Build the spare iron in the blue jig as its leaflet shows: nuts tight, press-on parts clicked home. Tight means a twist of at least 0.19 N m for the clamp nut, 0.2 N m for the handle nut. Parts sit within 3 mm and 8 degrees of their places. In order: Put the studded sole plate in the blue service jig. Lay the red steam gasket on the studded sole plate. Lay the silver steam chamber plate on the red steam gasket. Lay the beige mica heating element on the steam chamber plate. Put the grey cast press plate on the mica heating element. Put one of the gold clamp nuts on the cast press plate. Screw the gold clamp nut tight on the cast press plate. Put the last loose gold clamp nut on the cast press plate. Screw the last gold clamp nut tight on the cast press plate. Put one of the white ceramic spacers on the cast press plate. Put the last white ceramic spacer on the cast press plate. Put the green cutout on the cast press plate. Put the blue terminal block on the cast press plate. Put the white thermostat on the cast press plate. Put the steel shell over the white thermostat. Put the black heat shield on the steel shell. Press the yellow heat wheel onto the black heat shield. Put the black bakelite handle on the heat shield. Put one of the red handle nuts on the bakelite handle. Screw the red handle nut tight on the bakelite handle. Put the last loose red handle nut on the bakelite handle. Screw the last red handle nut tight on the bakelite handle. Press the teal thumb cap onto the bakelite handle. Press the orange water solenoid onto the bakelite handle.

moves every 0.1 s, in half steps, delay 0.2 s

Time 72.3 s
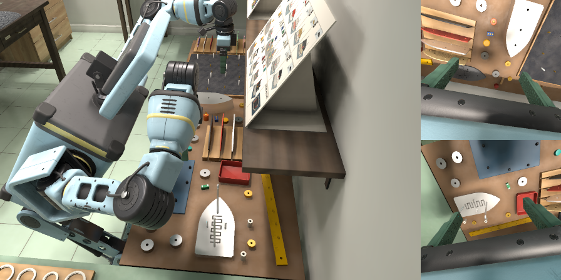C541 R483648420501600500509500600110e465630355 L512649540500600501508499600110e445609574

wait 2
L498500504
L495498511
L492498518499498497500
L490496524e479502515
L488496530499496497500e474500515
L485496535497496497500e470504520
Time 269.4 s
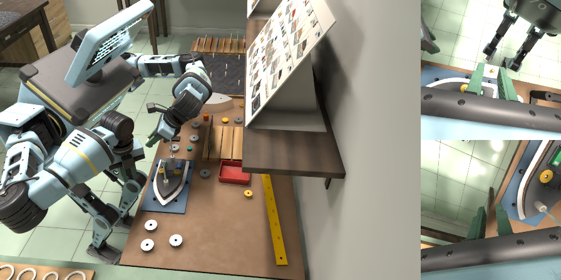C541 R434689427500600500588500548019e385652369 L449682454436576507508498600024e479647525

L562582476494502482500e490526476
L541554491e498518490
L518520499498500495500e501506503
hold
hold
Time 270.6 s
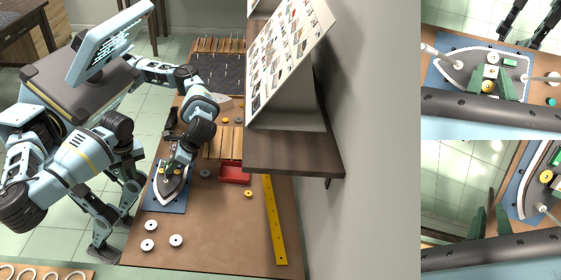C541 R434689427500600500588500548019e385652369 L462699446445583504509501600024e477653519

hold
L500506500
L500514500
L500516500501500498500
L500514500
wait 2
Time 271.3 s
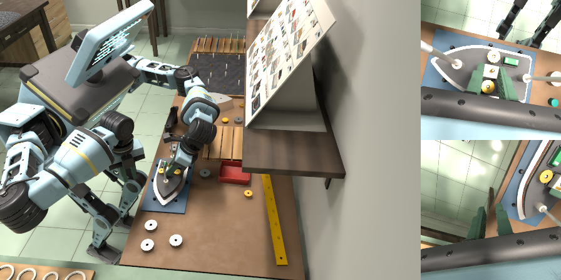C541 R434689427500600500588500548019e385652369 L462702446446584504509501600024e477654519

hold
hold
L499502502
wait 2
L498500499499500502500
hold
L500502500
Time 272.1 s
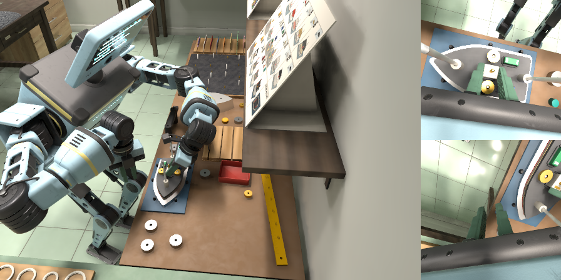C541 R434689427500600500588500548019e385652369 L462702446445584504509501600024e477654519

L500504500
L500504500
L500504500
hold
hold
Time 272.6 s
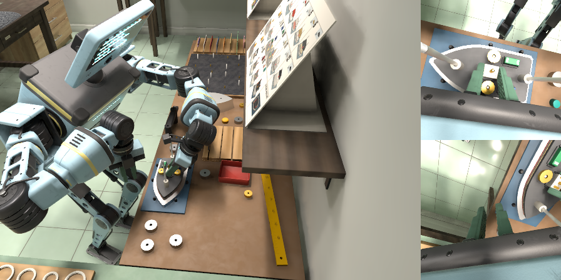C541 R434689427500600500588500548019e385652369 L462703446445583504509501600024e477655519

L500502500500500500515
L500502500500500500508
hold
hold
hold
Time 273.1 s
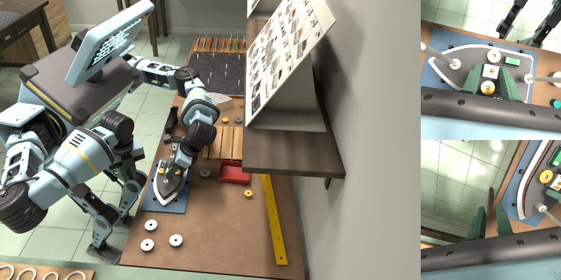C541 R434689427500600500588500548019e385652369 L462703446445583504509501600033e477655519

hold
R487500469 L500470500
R474500437 L504444500501500498500
R466500425 L525452502500500489500
R468500432 L550482510501500481500
R483500458 L572508535502498479500e511478524
R495500487 L576520558502500479540e524482551
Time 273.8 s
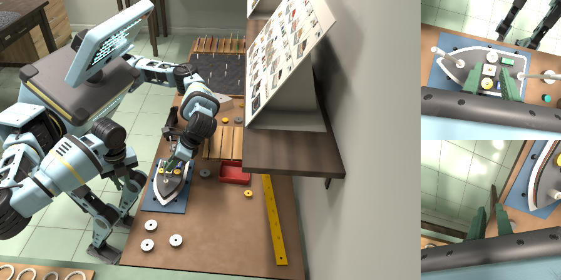C541 R428689414500600500588500548019e370655365 L466695446449586504509500600032e476649519

R500500500 L566512580501500483540e535482577
L548500592500500485540e534478599
L532488600500500485540e530474604
L522478602499500487540e522472609
L513476603500500489533e513474609
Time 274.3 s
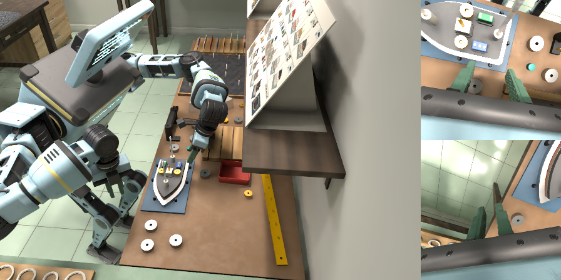C541 R427689411500600500588500548019e368656365 L483696468466594505508498600077e485643541

L509474603500500489500e505476606
L504476604500500489500e497478605
L504476604502500490500
L504478604501500492500
L504480606499500491500
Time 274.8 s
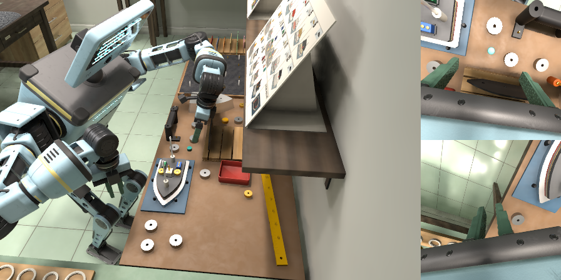C541 R427690411500600500588500548019e368655365 L486690494476597504508498600110e485637570

L504486604499500491500
L506490604500500489500e467504599
L509496603500500489500e461508599
L511502604499500491500e457522597
L515512604499500491500e453530591
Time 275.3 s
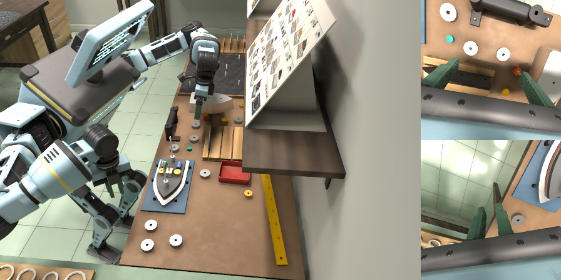C541 R427689411500600500588500548019e368655365 L487686522485599502507499600110e478639599

L520518604498500488500
L521524600500500489500
L524530597499500491500
L528536594499500491500
L528538588499498491500
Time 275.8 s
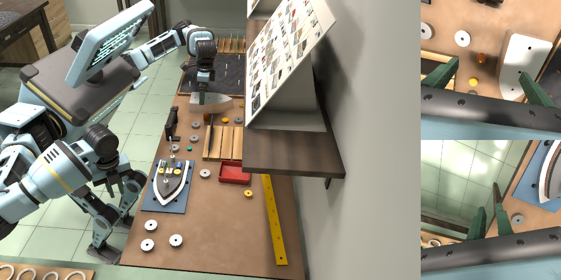C541 R427689411500600500588500548019e368655365 L492690550495600501507499600110e463649622

L517524553
L506508518501500498500
hold
hold
hold
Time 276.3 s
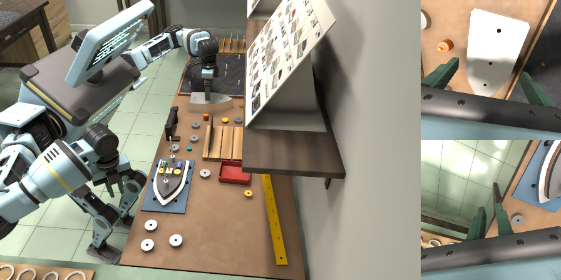C541 R427689411500600500588500548019e368655365 L496697565499600500507500600110e456655629

hold
hold
hold
L500498500
hold
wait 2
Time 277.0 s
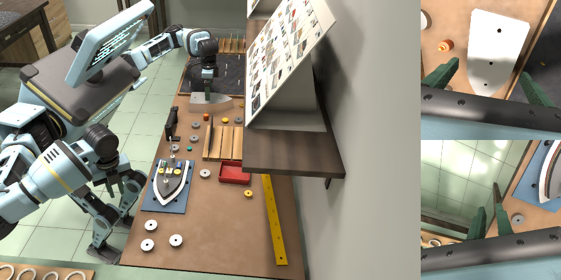C541 R427689411500600500588500548019e368655365 L496696565500600500507500600110e456655629

L498522499498500499500
L498544499
L499552502
L500548500
L500530500
hold
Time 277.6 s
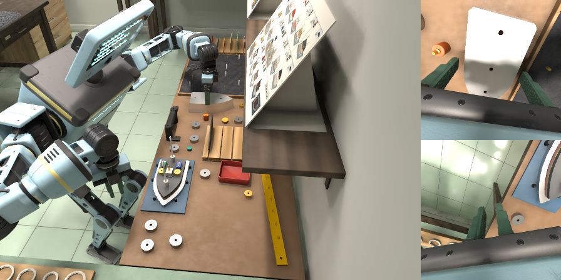C541 R427689411500600500588500548019e368655365 L496705565500600500507500600110e455658630

hold
L500500500501500498460
L500500500501500498460
L500500500500500500460
L500500500500500500490
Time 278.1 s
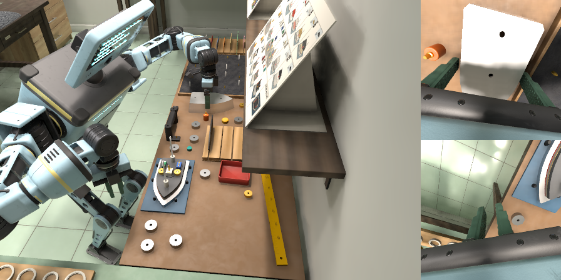C541 R427689411500600500588500548019e368655365 L496708565501600500507500600100e455658630

L500500500500500500490
L500500500500500500490
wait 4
L499472497500506500500
L499446493500516500500e505482493
L493432469498532499500e518470484
L488432445500546500500
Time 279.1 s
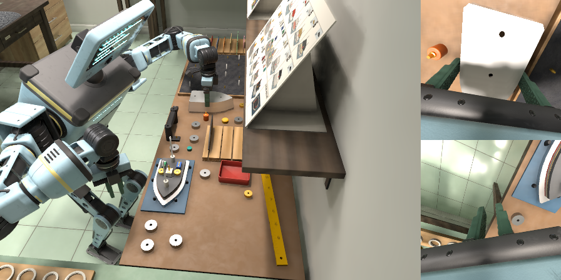C541 R427689411500600500588500548019e368655365 L496700564501600500516500599100e455656630

L484436428500548500500
L482440419500540500500
L480446414498536499500
L479450411498532499500e542448435
L477456410500530500500
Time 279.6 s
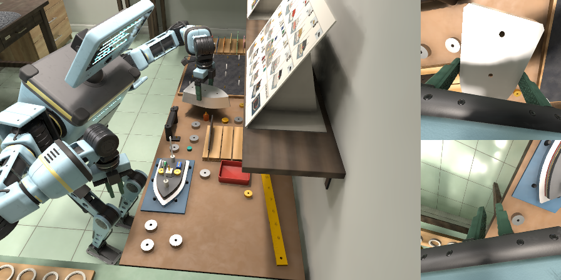C541 R427689411500600500588500548019e368655365 L492685545501600499550501587100e467646617

L476458407500528500500
L476460407500528500500
L476462407498526499500
L475466405498526499500e523460414
L475468405500526500500e518460410
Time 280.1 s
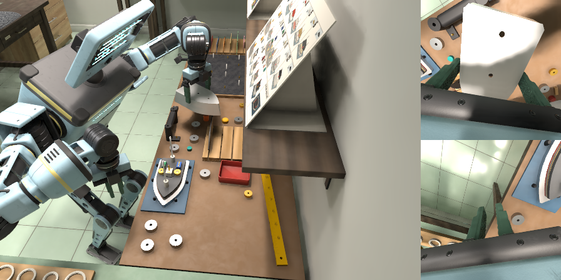C541 R427689411500600500588500548019e368655365 L485674520500600499571501570100e477634596

L473470404500524500500e515468407
L471472403498524499500e510472404
L473474404498526499500e503476404
R500500500 L473476404500526500500e498478402
L471478403500526500500e493482402
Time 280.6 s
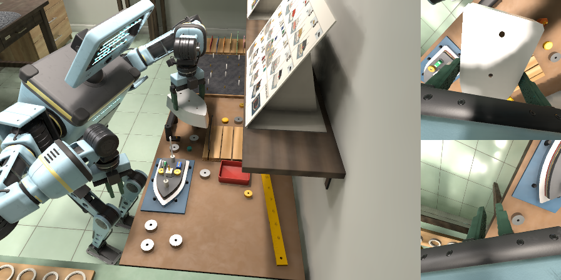C541 R427690411500600500588500548019e368655365 L477666491500600499588501548100e480625570

L470480401498526499500e487486401
L470482401498528499500e481490401
L471484403500528500500e476496401
L469490403500532500500e470498401
L470498405500536500500e467506404
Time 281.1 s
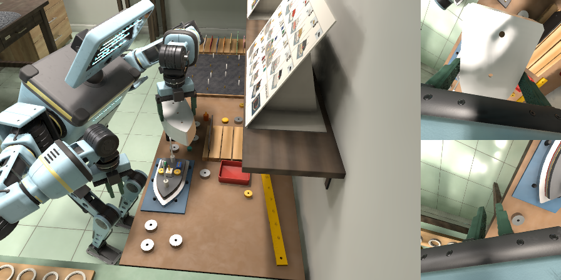C541 R427689411500600500588500548019e368655365 L470661466499600499596501527100e476622542

L474514413498544499500e469514413
L478528428498546499500
L488522460500530500500
L496508488
hold
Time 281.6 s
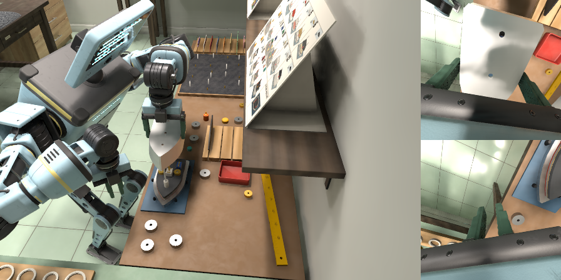C541 R427690410500600500588500548019e368655365 L463665446499600500600501491100e469625521

hold
hold
hold
L499504502499502497500
L499512502
L500528500
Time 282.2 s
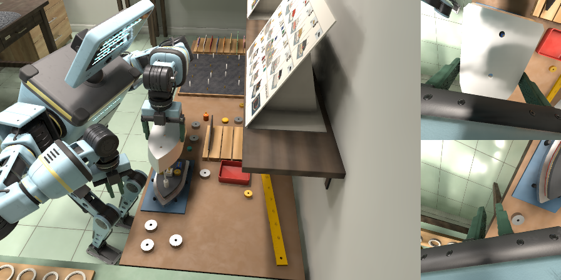C541 R427690411500600500588500548019e368655365 L463666446500600499600500490100e469626522

L502542501
L502548501
L500548500
L500540500
L500526500e504506502
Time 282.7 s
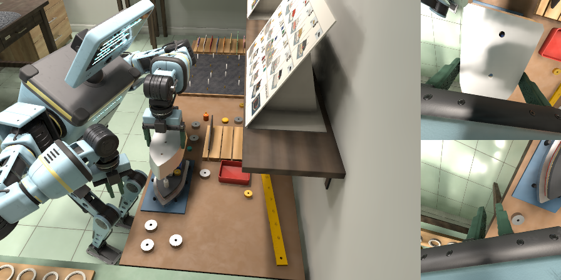C541 R427690411500600500588500548019e368655365 L463675446500600499599500490100e472631522

L500512500
L500504500498500499500
hold
hold
L500528500
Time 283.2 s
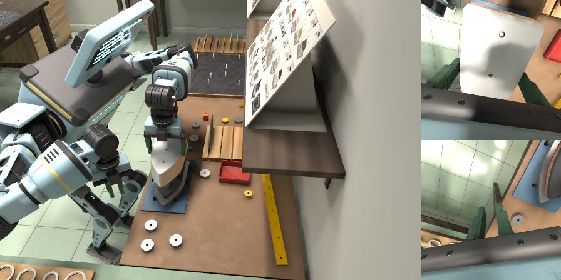C541 R427690411500600500588500548019e368655365 L463681446500600499600500490100e473632523

L500560500
L501576498
L501570498e509530495
L500552500
L500532500
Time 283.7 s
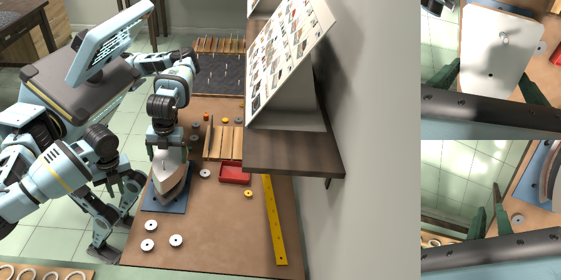C541 R427689411500600500588500548019e368655365 L463695446500600499600500490100e476639522

L500522500
L500520500
L500512500
hold
hold
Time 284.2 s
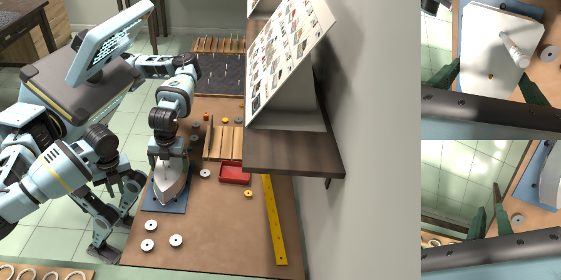C541 R427689411500600500588500548019e368655365 L463702446500600498600499490100e477643522

L500500500500500500514
hold
hold
hold
hold
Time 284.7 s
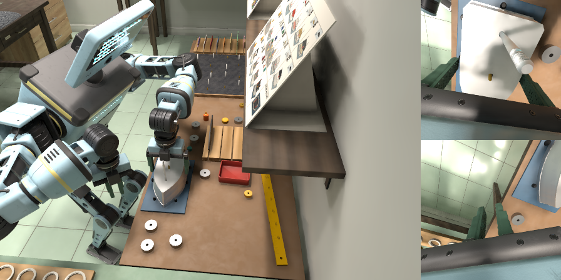C541 R427689411500600500588500548019e368655365 L463702446500600498600500490110e477643522

hold
L500470500
L502438501498500499500
L506414502488500502500e501458529
L511406509477500503500e513460553
L520404524471500503500e521466574
L529410538471500503460e526478589
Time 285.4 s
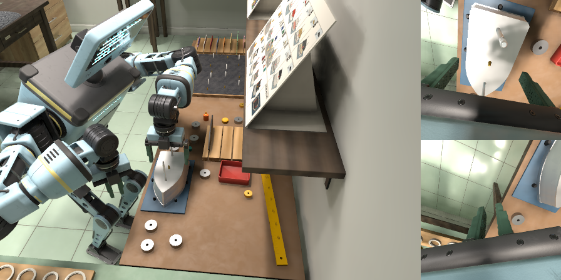C541 R427689411500600500588500548019e368655365 L465685446499599489600500490110e477635528

L537426557472500504460e527490600
L542448572472500504460e529506618
L545474584475500503460e525522626
L546498591479500504460e518536627
L546520591481500503461e510548621
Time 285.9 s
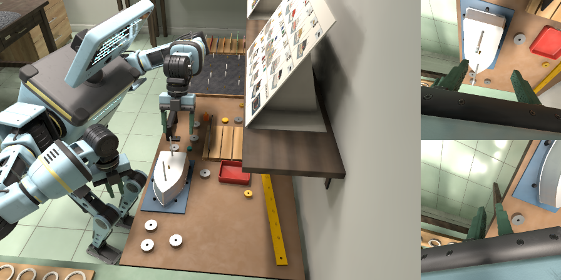C541 R427689411500600500588500548019e368655365 L475668463497593464600499491062e485634558

L545530588484500502500e500550615
L547538585487500501500e490548606
L548542583488500502500
L548546583490500502500
L550546582490500502500
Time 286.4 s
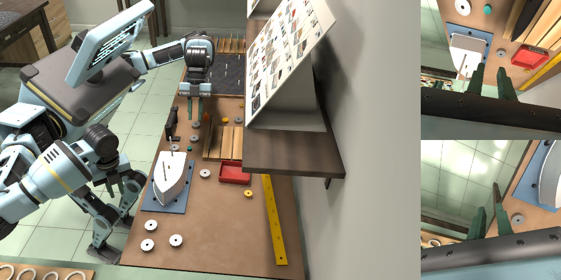C541 R427689411500600500588500548019e368655365 L488676487496586450600500491023e484648589

L553546581489500500500
L549544575491500501500e464534571
Re499496502 L530528547496500500500e477516540
Le492504514
L501500498500500500500
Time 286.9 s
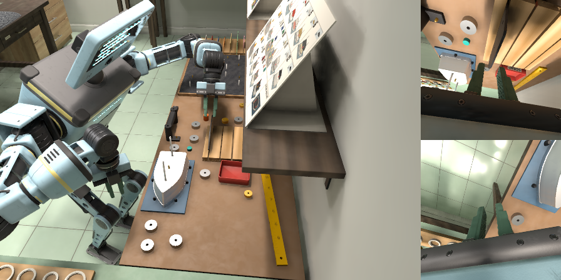C541 R427689411500600500588500548019e368656365 L500688507495582443600500491023e476658608

hold
L500500500
L499518497
L499534491
L498542488
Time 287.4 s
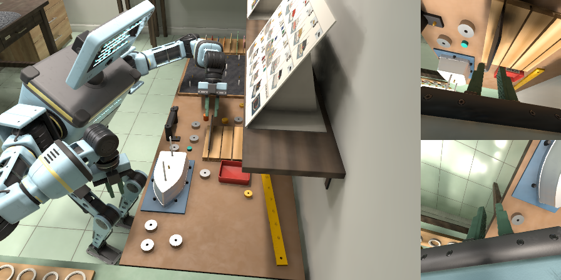C541 R427689411500600500588500548019e368656365 L500690506495582443600500491023e476659608

L498542488
L500540489
L499538491
L499524493
L499510497
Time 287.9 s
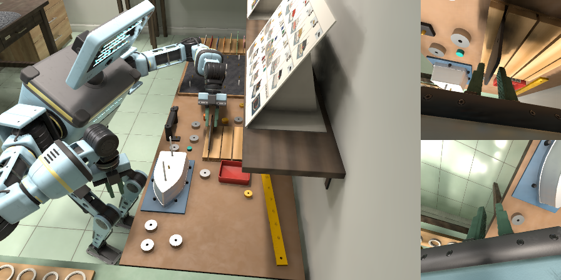C541 R427689411500600500588500548019e368656365 L499700504495582443600500491023e477663607

hold
hold
L500498500500500500476
hold
L500500500
hold
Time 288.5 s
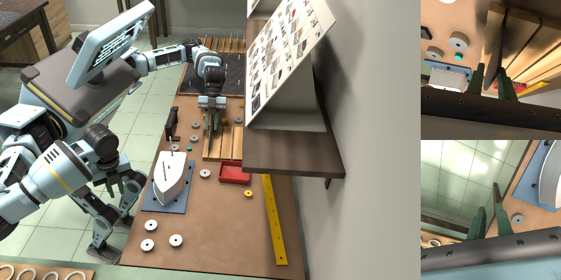C541 R427689411500600500588500548019e368656365 L499701503495582443600500491004e477663607

hold
hold
R526472526508500490540 L500470500
R554446553519500480540 L498440499501498503500e503470493
R566438565523502477540 L485428485499484519500
R567446567522502479540 L471430466497472538500
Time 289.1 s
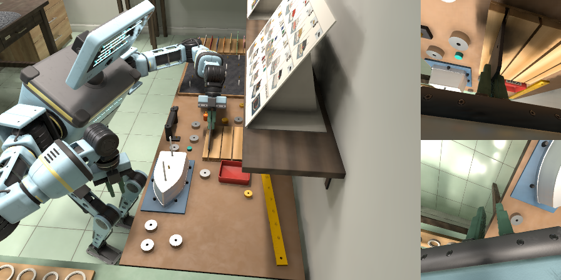C541 R432684416507600507587490548041e372654365 L499695503494582443600501491003e477660606

R571452569522502479540 L459430448497468544500
R573456570522502479538 L451428436497470542500
R570458571520502478500e552488520 L449430431497474538500e521466450
R570458571520502478500e550488521 L448432428497474538500
R572454571525502476500e545494521 L447434426495474537500
